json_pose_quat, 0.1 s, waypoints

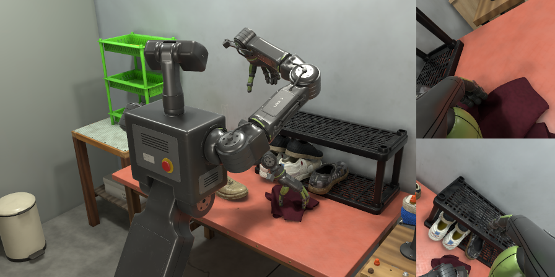R 491 15 531, 0 0 -100, 100 0 0, 96, tips 15 -18 120, 21 111 121, 4 112 122, -13 112 119, -28 110 98. L 539 -114 25, 1 0 -100, -48 88 0, 74, tips 15 -2 125, 21 -92 125, 4 -91 125, -13 -93 122, -28 -82 109. Base. Camera -821 -917 1024, 67 62 -40, 66 -75 -5
{"right": {"position": [0.491, 0.015, 0.531], "rotation": [0.001, -0.707, -0.707, 0.001], "gripper": 0.096, "thumb": [0.015, -0.018, 0.120], "index": [0.021, 0.111, 0.121], "middle": [0.004, 0.112, 0.122], "ring": [-0.013, 0.112, 0.119], "little": [-0.028, 0.110, 0.098]}, "left": {"position": [0.539, -0.114, 0.025], "rotation": [0.004, -0.248, 0.969, 0.001], "gripper": 0.074, "thumb": [0.015, -0.002, 0.125], "index": [0.021, -0.092, 0.125], "middle": [0.004, -0.091, 0.125], "ring": [-0.013, -0.093, 0.122], "little": [-0.028, -0.082, 0.109]}, "base": [0.000, 0.000, 0.000]}

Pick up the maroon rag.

{"right": {"position": [0.491, 0.016, 0.531], "rotation": [0.000, -0.707, -0.707, 0.000], "index": [0.021, 0.112, 0.121], "middle": [0.004, 0.113, 0.122], "little": [-0.029, 0.111, 0.098]}, "left": {"position": [0.540, -0.115, 0.024], "gripper": 0.067, "thumb": [0.015, -0.005, 0.125], "index": [0.021, -0.089, 0.126], "middle": [0.004, -0.086, 0.125], "ring": [-0.013, -0.090, 0.122], "little": [-0.028, -0.075, 0.109]}}
